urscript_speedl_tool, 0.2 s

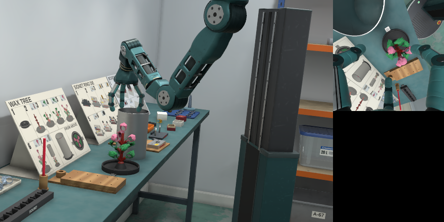R -139 333 1785, 1 100 -4, 26 -4 -96, 100, tips 0 -59 153, 50 29 153, -50 29 153. Base. Camera 570, 2 19 98, 100 -8 0

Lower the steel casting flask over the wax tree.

speedl(in_tool([0.110, -0.248, -0.037, 0.08, 0.02, 0.16]), a=5)
rq_move(27)
set_thumb([0.000, -0.052, 0.001])
set_index([0.049, 0.028, 0.001])
set_middle([-0.049, 0.028, 0.001])
set_base([0.000, 0.000, 0.00])
